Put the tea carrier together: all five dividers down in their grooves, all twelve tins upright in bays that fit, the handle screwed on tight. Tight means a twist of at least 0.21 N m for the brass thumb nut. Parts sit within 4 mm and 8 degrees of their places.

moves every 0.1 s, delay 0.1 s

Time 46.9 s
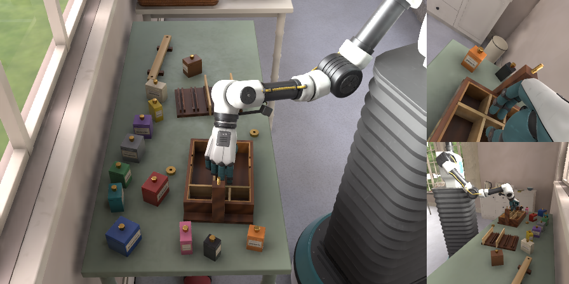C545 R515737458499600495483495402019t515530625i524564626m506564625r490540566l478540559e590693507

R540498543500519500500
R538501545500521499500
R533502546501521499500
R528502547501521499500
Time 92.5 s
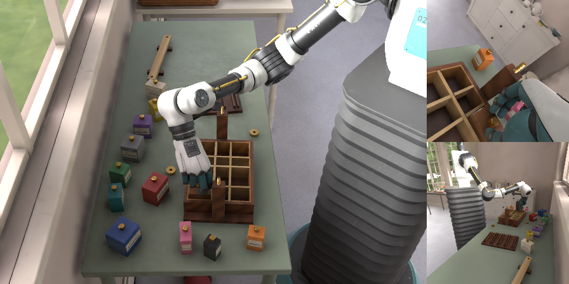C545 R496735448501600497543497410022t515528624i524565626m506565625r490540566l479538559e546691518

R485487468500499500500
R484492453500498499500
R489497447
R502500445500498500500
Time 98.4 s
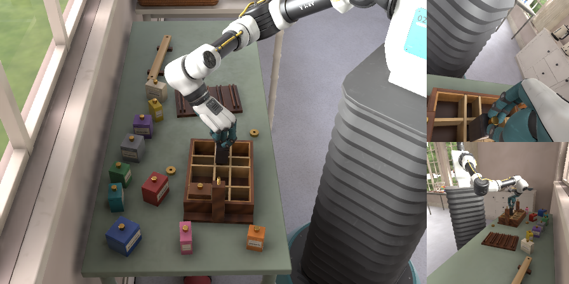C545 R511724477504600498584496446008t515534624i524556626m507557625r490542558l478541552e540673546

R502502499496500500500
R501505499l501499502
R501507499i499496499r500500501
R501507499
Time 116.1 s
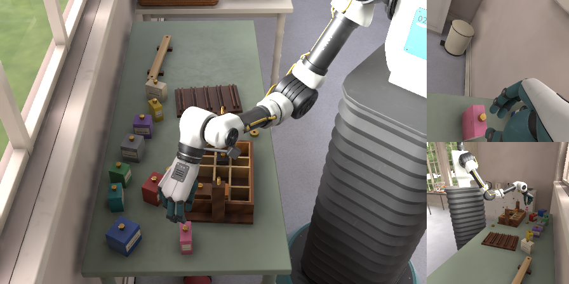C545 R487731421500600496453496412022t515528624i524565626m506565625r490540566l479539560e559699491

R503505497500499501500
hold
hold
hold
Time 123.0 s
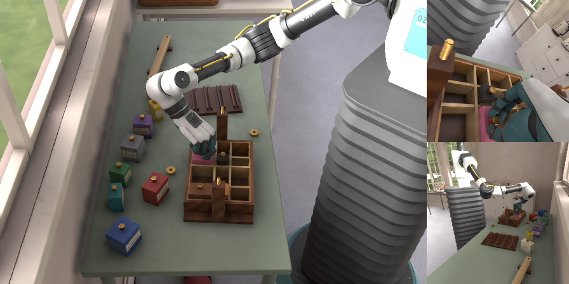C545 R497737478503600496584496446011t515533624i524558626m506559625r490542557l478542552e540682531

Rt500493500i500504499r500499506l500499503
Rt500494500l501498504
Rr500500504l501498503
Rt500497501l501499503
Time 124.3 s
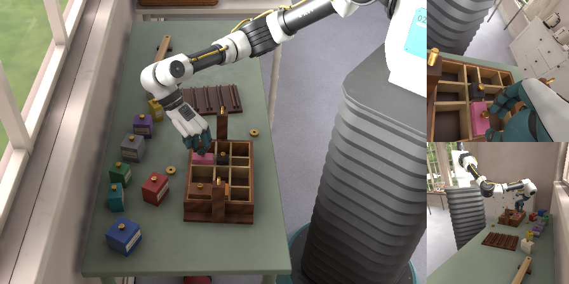C545 R493730478503600496579496439023t515527625i524565625m506565625r490540566l479539559e537678532

R480500497500520500500
R481500497500521501500
R481500497500521501500
R480501497500521501500
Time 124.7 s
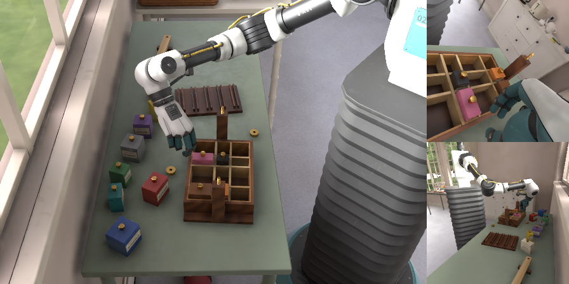C545 R483730477502600496556495418022t515529625i524565625m506565625r490540566l479539559e535676533

R480500497500520500500
R480500496500520500500
R481501497500520500500
R481501497500521501500
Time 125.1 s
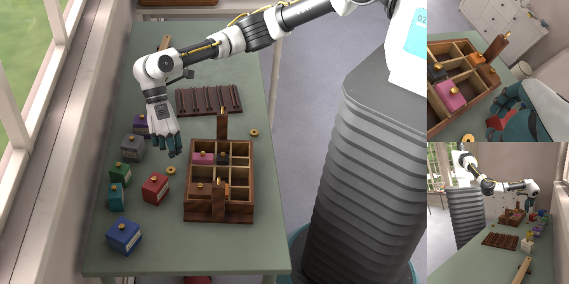C545 R476730476501600496535496406022t515529625i524565625m506565625r490540566l479539559e535675534

R481501497500520501500
R481500497500520501500
R481500496500520500500
R480500496500521500500
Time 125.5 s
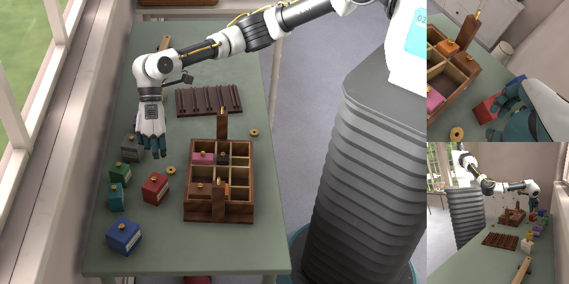C545 R467730474500600496505496400022t515529625i524565625m506565625r490540566l479539559e535676533

R480500496500520500500
R480500497500520501500
R481500497500520501500
R481501497500521501500
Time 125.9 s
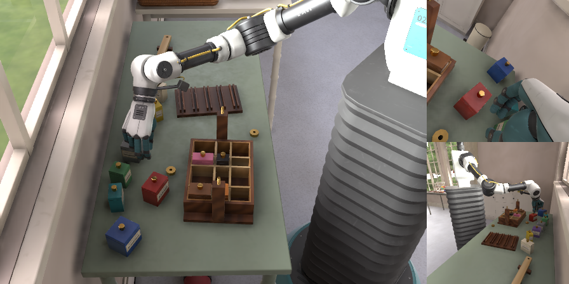C545 R459730473499600496477496403022t515529625i524565625m506565625r490540566l479539559e535677531

R481501497500521500500
R481501497500520500500
R481500496500520501500
R480500496500520501500
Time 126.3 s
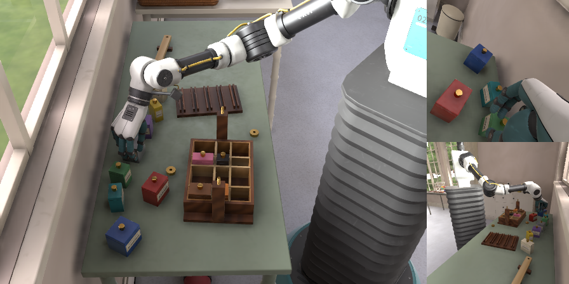C545 R452730472499600496454496411022t515529625i524565625m506565625r490540566l479539559e535679526

R478500496500521500500
R479504497500518500500
R482511497501512501500
R489513498501506501500
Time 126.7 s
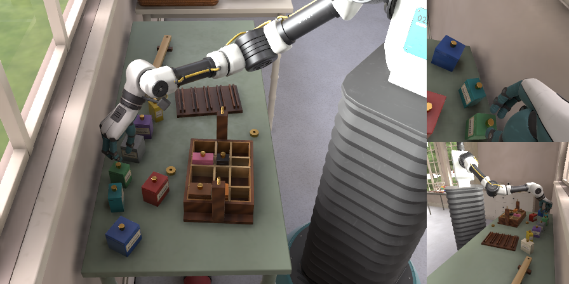C545 R442730471498600496430496429022t515529625i524565625m506565625r490540566l479539559e534680518

R495508499
hold
hold
R502500500
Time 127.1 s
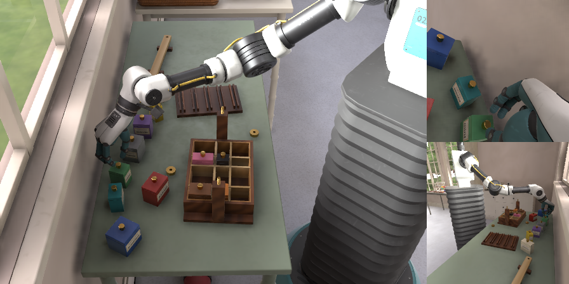C545 R438734470497600497426496433022t515529625i524565625m506565625r490540566l479539559e533680512

hold
hold
R502508500
R502516500500501500500t500505500i500496500m500495500
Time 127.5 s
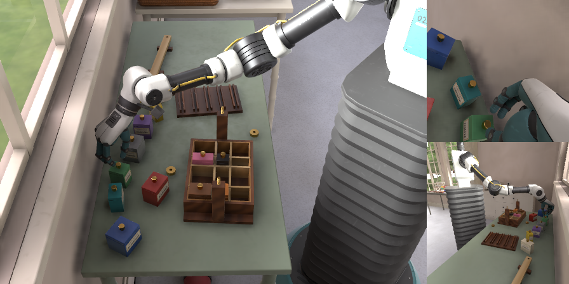C545 R438734470497600497426496433022t515529625i524565625m506565625r490540566l479539559e533680512

R502519500
R501514499t500505500m500495500
R501507500t500505500i500496500m500495500
R502503500t500505500m500495500
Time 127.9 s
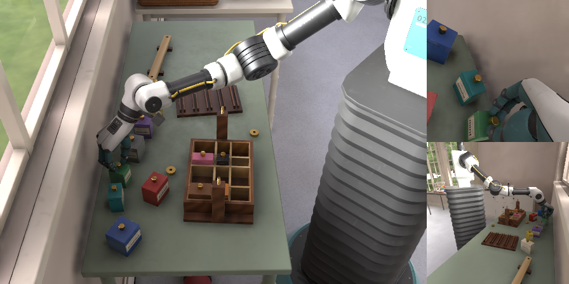C545 R438740470497600497425496434012t515534625i524561625m506560625r490540566l479539559e533680510

Rt500500499i500496501m500495500
Rt500499499i500496500m500500499
Rt500505499i499499500m500498499
Rt501510498i499499499m500497499r500500498l500501498
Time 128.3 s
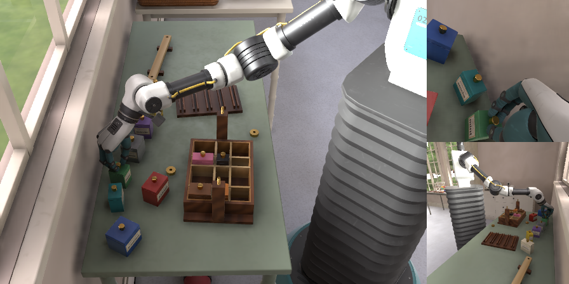C545 R439740470497600497425496434009t515534624i524558626m506557625r490540566l479539559e533680509

Rm500496499r500500497l501500497
R502497500i499497498l501500497
R501488499i499496498m500495498r500500497l501501498
R504473499r500500497l500500498
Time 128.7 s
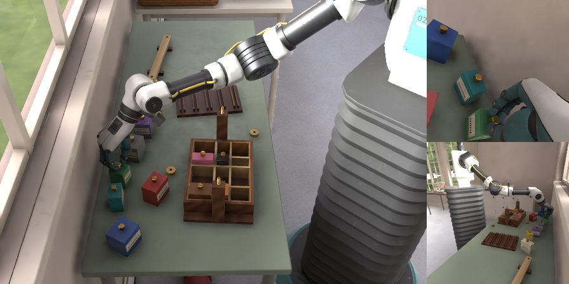C545 R439740470497600497425496434007t515537624i524559626m506558626r490540563l479539557e534681510

R509459498500498501500
R518452497500497500500t500507498i500497499m500496498r500500497l500500498
R528453493500496500500r500501498
R539461490500495500500t500508498i499496499r500501498l500501498
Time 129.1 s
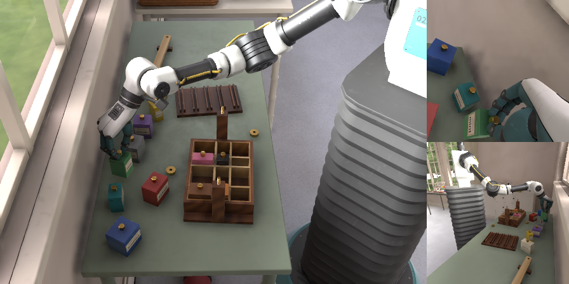C545 R443724469496600497427496432007t516536625i524559625m506557626r490540560l479540554e535681518

R548471487500495499500
R553481485499495499500r500501499l500501499
R556488484499495499500
R557494484500495499500
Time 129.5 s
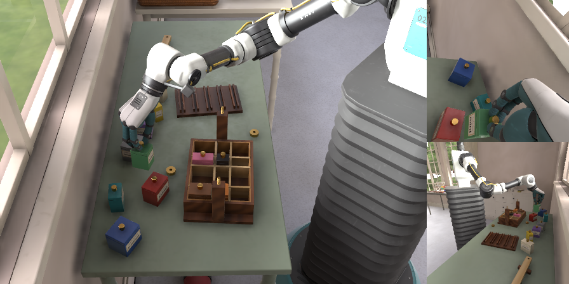C545 R461713464496600497431495427007t516536625i524559625m506557626r490541558l478541553e539681532

R557498484500495499500
R557500484500495499500
R557501484500495499500
R556501484500495499500
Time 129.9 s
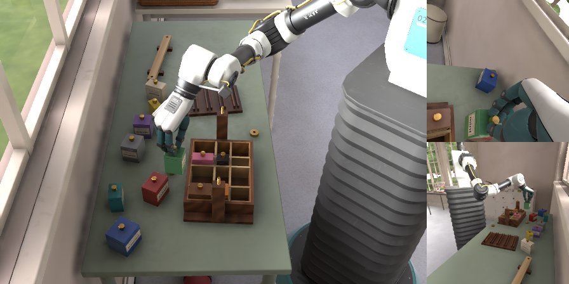C545 R483712459497600497436495423007t516536625i524559625m506557626r490542558l478541552e546683541

R556501483500495499500
R556501483500495500500
R556502483500495500500
R553508484500495500500t499507498r500501499
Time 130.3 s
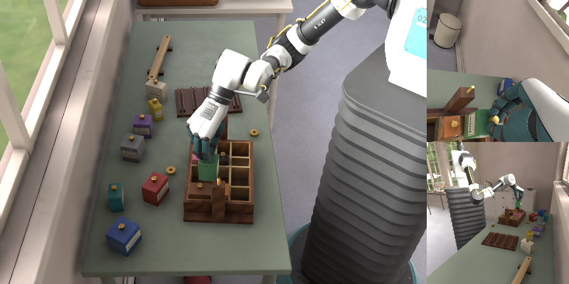C545 R504712453497600496441495419007t516536625i524559625m506557626r490542558l478541552e559693538

R550518485500495499500
R539527489
R522530493
R509525497
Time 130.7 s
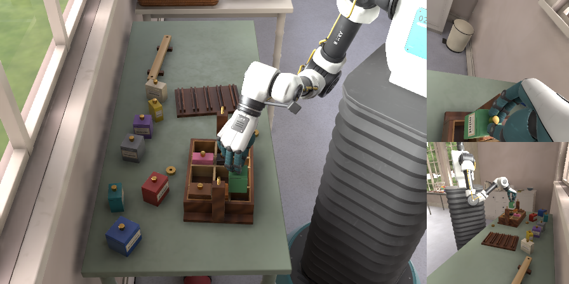C545 R522719448497600496446495416007t515536625i523559625m506557626r490542557l478541552e582706524

R501514499500499500500
hold
R500501499
hold
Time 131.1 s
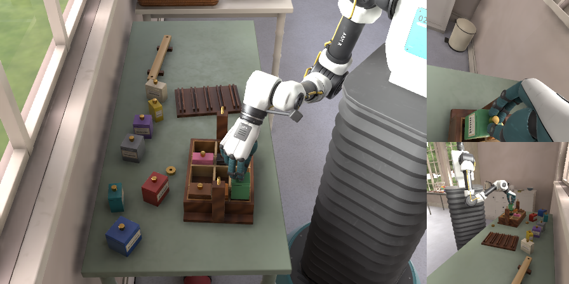C545 R522724448498600496446495416007t515536625i523559625m506557626r490542557l478541552e587707523

hold
hold
hold
R500500498
hold
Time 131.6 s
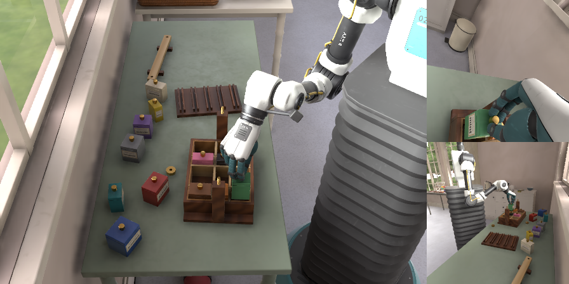C545 R523724448498600496446495416007t515536625i523559625m506557626r490542557l478541552e588707523

hold
hold
R501501500503500501500
R501501500504499501500
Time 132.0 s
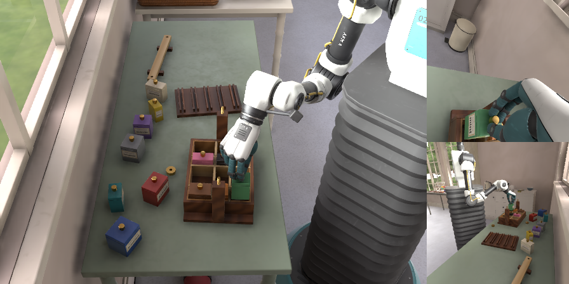C545 R523724447498600496446495416007t515536625i523559625m506557626r490542557l478541552e588707522

R501503499504499501500
R501506499
R501507499
R501507500
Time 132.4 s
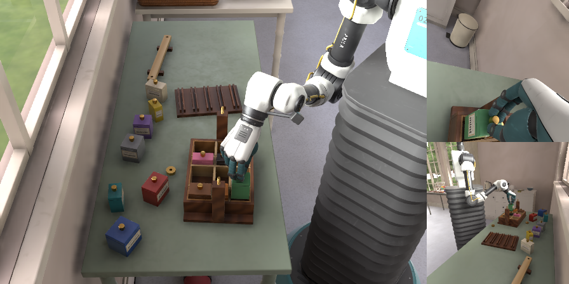C545 R523725448497600501447499415007t515536625i523559625m506557626r490542557l478541552e589708519

R501507500
R501508499
hold
hold
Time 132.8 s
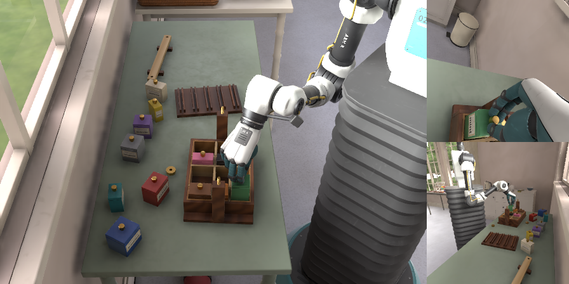C545 R523727448496600501447499415007t515536625i523559625m506557626r490542557l478541552e590708519

hold
R500507499
R500514500
R501519500
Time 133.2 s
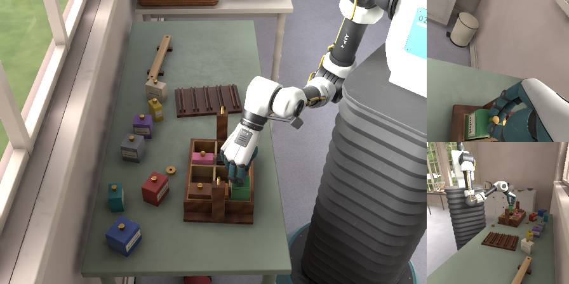C545 R523728448496600500447499415007t515536625i523559625m506557626r490542557l478541552e590708519

R501519499
R501516499
R500513499
R500507499
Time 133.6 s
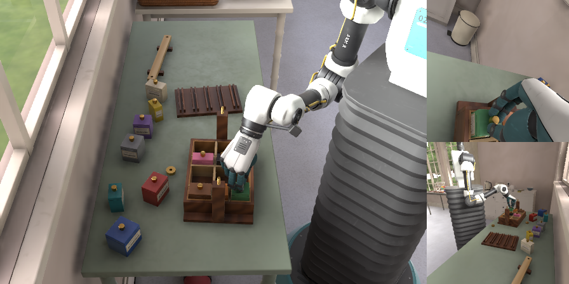C545 R523735448497600501447499415007t515536625i523559625m506557626r490542557l478541552e593708520

hold
hold
R501501500t499505498i500498499m500497498
Rt500502500i500499500m500499500
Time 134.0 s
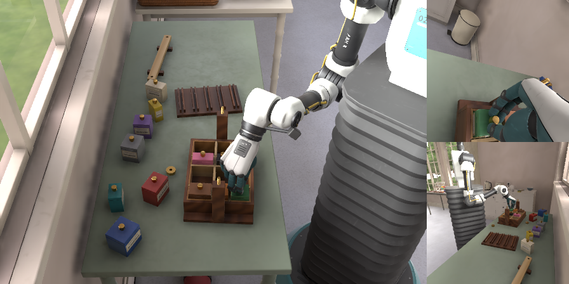C545 R523737448496600501447499415007t515536625i523559625m506557626r490542557l478541552e593708520

Rt500499500i500501500m500501500
Rt500497500i500503500m500503500
Rt500495500i500505500m500505500
Rt500493500i500508500m500508500r500498503l501498502
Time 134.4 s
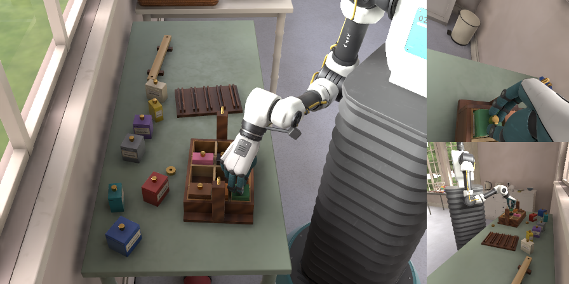C545 R523737448496600500447498415012t515534625i524561625m506560626r490542557l478541552e593708521

Ri500504500m500505500r500497504l501498503
Rt500497499i500501500r500497504l500499506
Ri500498500r500500505l500500504
Rm500499500
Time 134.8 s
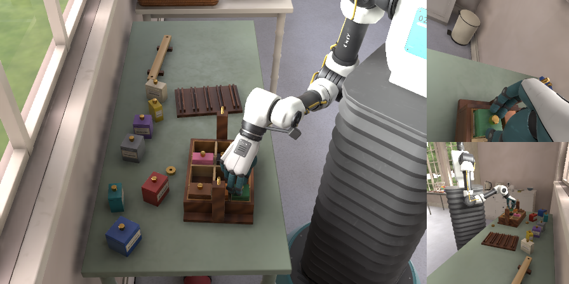C545 R523737448496600500447499415023t515528624i524566625m506566626r490539562l479539557e593708521

Rr500501503l500500502
hold
R500500499r500500501
R500493499
R499484500500499500500t500501500
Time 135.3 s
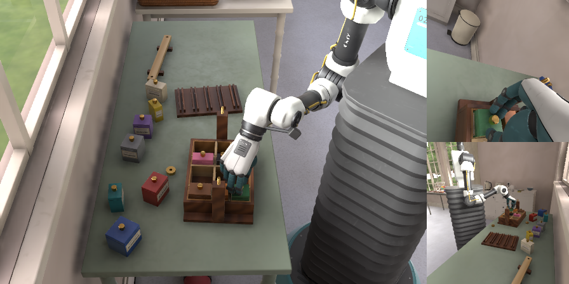C545 R523737448496600501447499415022t515528624i524565625m506565626r490540565l478539559e593708521

R490475506499495500500
R480472512499490500500
R469479516499486499500
R462488515499485499500m500501500
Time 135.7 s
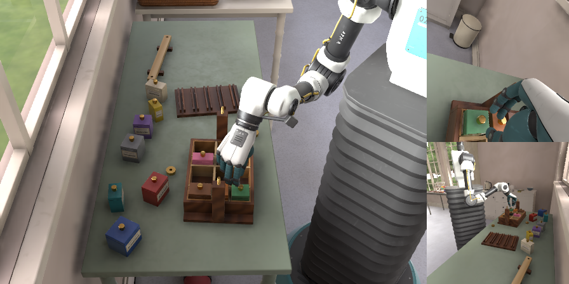C545 R519728450496600499453498412021t515529624i524565625m506564626r490540566l478539559e582705528

R457496508499484499500
R455498496499483499500
R455500483498482499500
R458501471498483499500
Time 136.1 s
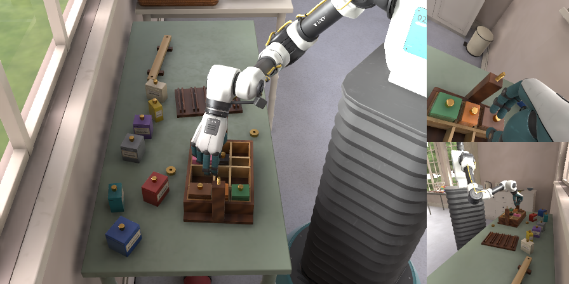C545 R505725454497600498470497405021t515529624i524565625m506565626r490540566l478539559e557691540

R468504469499486499500
R480509473499491500500
R491510484
R497506494500499501500
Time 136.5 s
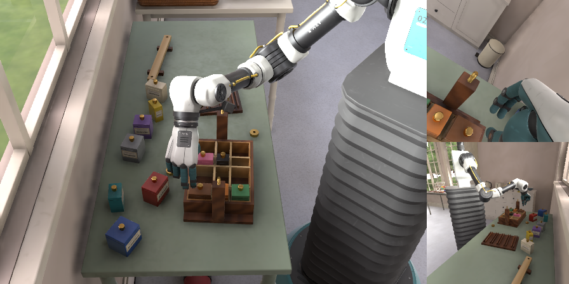C545 R490726443500600496492496400021t515529624i524565625m506565626r490540566l478539559e549693521

hold
hold
R502501500500500500500
B501500498
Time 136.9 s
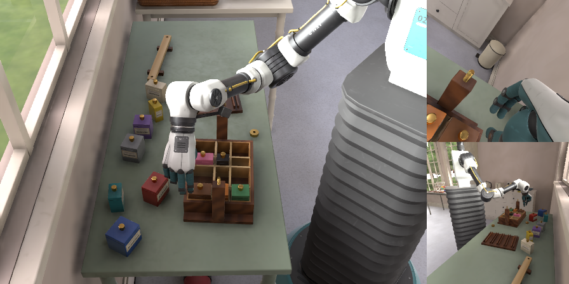C545 R489727442500600496493496400021t515529624i524565625m506565626r490540566l478539559e549693518

B507501488
B516503470
B525504453
B530505444
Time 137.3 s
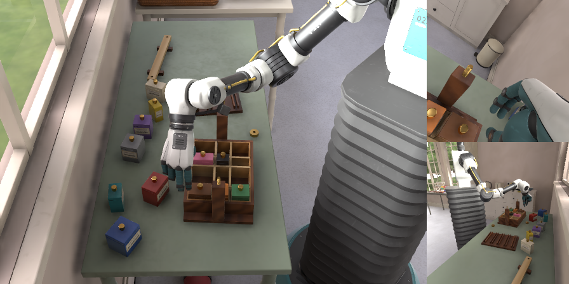C545 R486727445499600495489495401021t515529624i524565625m506565626r490540566l478539559e549693519

B531505444
B525504454
B515502472
hold
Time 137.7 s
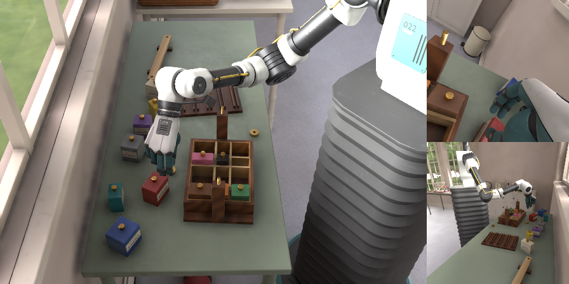C545 R475728458499600496474496403021t515529624i524565625m506565626r490540566l478539559e549693521

hold
hold
R500501500
hold
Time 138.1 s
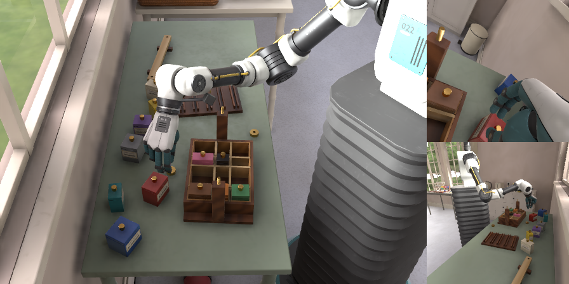C545 R475727459499600496473496404021t515529624i524565625m506565626r490540566l478539559e549694521

hold
hold
hold
hold
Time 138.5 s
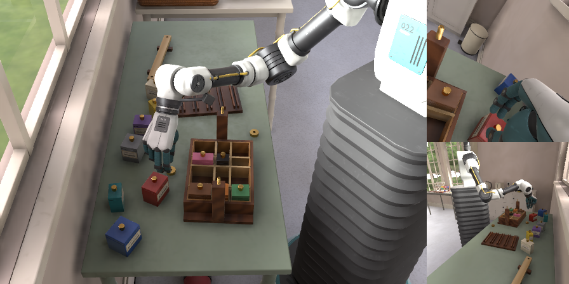C545 R475728459499600496473496404021t515529624i524565625m506565626r490540566l478539559e549694520

hold
hold
R494502498500497500500
R489501497500493500500
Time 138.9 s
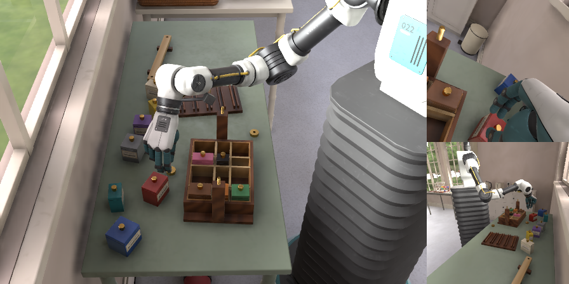C545 R475727459499600496473496404021t515529624i524565625m506565626r490540566l478539559e549694521

R484501496500488500500
R482502495500485500500
R481506495500483500500
R483510496500483500500
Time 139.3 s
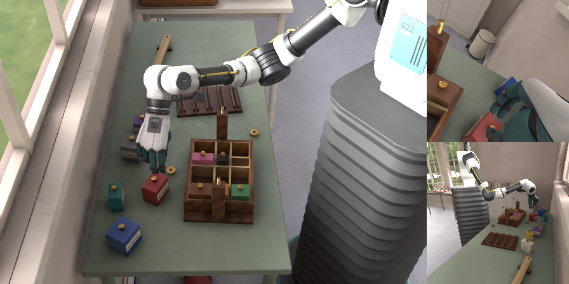C545 R470728458499600495486495401021t515529624i524565625m506565626r490540566l478539559e543691515

R488515497501486500500
R494517497500490500500
R499513498500495500500
R500506499
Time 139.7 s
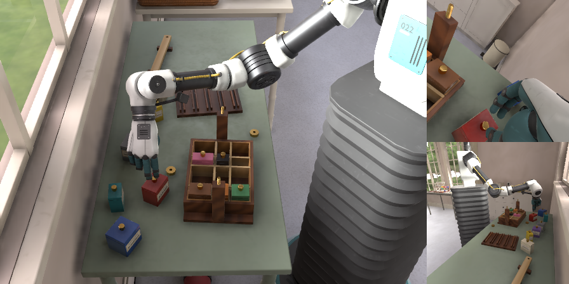C545 R465732457501600495505495400021t515529624i524565625m506565626r490540566l478539559e536686506

hold
hold
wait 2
R499502499
hold
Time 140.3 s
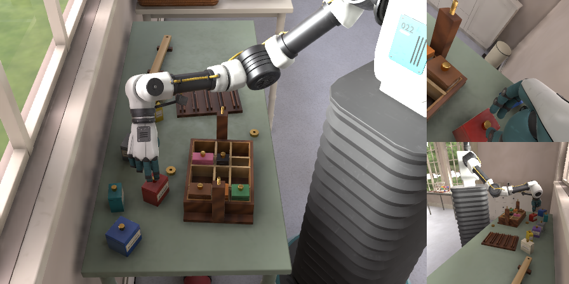C545 R465734457501600495507495400021t515529624i524565625m506565626r490540566l478539559e536686505

hold
hold
R500509498
R500517499t500504500i500495500m500494500
R501519499501500500500
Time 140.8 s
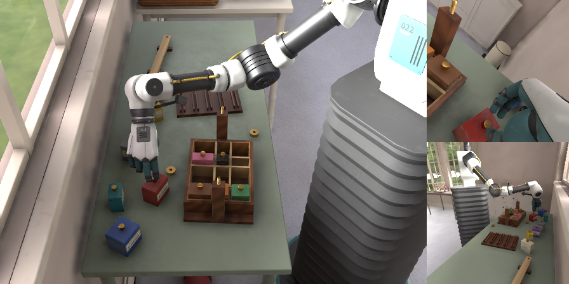C545 R464735457500600495507495400021t515529624i524565625m506565626r490540566l478539559e536686505

R500515499i500495500m500494500
R500509498t500503501i500495500m500494500
Rt500503501i500495500m500494500
Rt500504500i500494500m500494500
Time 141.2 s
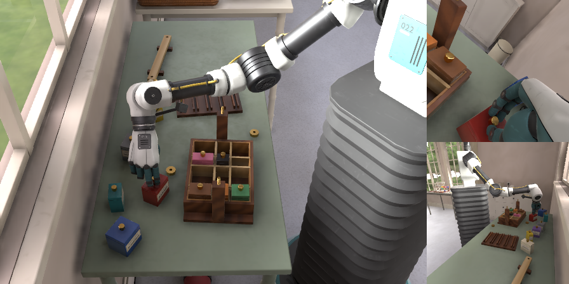C545 R464740457501600496507496400011t515533624i524559626m506558626r490540566l478539559e536686503

Ri499498499m500498498
Rt501508497i499497498m499497497r500500498l501500498
Rr500500497
Rt501509497i499495498m500495498l501500497
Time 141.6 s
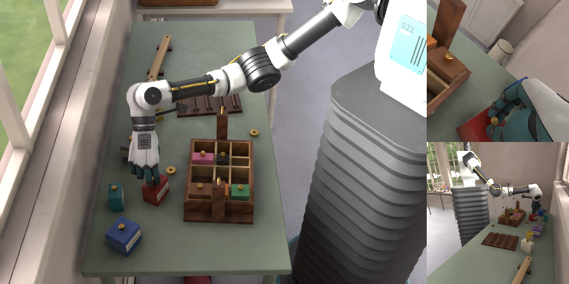C545 R464740457500600496507496400008t515533625i524557626m506555625r490540565l478539559e536686503

R501496499i499494499m500496499r500500497
R501486499t500508498r500500497l500500498
R504471499500498500500l500500498
R510457500500495500500r500500497l500501498
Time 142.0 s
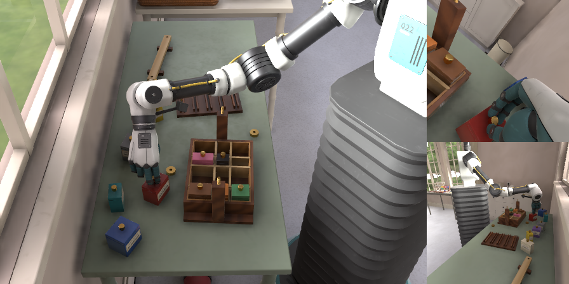C545 R465738457500600496507496400007t515534624i524557626m506554625r491540561l479539556e536686504

R521452500500492500500
R533454502500490500500r499501498l500501498
R545464502500489499500
R552474503500489499500
